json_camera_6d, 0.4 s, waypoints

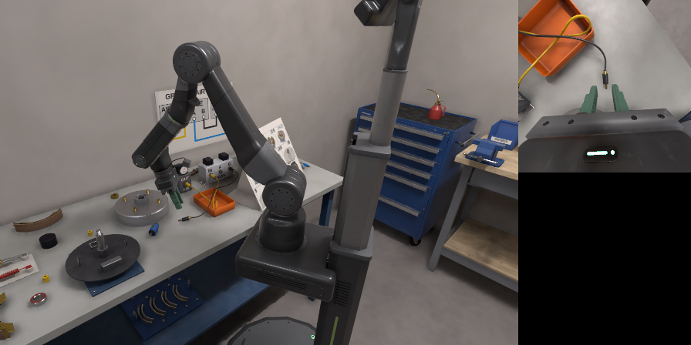R -295 114 1159, 27 87 41, 10 40 -91, 27. Base. Camera 1568, 4 -89 -45
{"arm": {"position": [-0.295, 0.114, 1.159], "rotation": [0.958, -0.286, -0.022, 0.100, 0.403, -0.910], "gripper": 0.027}, "base": [0.000, 0.000, 0.000]}

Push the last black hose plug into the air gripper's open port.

{"arm": {"position": [-0.276, 0.168, 1.185], "rotation": [0.958, -0.283, -0.033, 0.081, 0.383, -0.920], "gripper": 0.027}, "base": [0.000, 0.000, 0.000]}
